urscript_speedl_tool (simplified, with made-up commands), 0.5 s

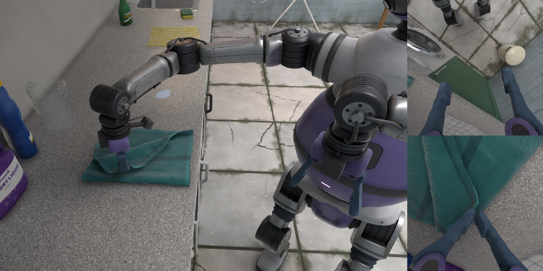R -219 603 581, -3 100 0, 31 1 -95, 2. L 231 464 374, 0 100 0, 80 0 -61, 100. Camera 1569, 0 65 76, 100 0 0

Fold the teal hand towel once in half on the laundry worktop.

right: speedl(in_tool([-0.023, -0.190, -0.106, 0.04, -0.13, -0.21]), a=5)
right: rq_move(255)
left: speedl(in_tool([0.000, 0.000, 0.000, 0.00, 0.00, 0.00]), a=5)
left: rq_move(0)
